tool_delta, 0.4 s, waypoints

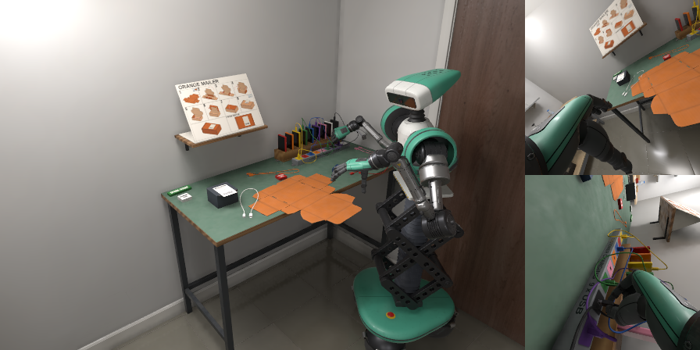R 432 851 2313, -38 75 54, -85 -5 -53, 0, tips 13 39 124, 16 58 125, 7 45 62, -10 43 56, -22 42 51. L 304 635 1274, -23 96 15, 82 27 -51, 96, tips 15 12 123, 21 -106 124, 4 -106 125, -13 -107 122, -28 -104 102. Base. Camera 1763, -2 42 91, 100 4 0

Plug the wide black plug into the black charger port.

R503500504500498498500t504517494i503482493m500500501r500500500l501499501 L501499500 B500500500
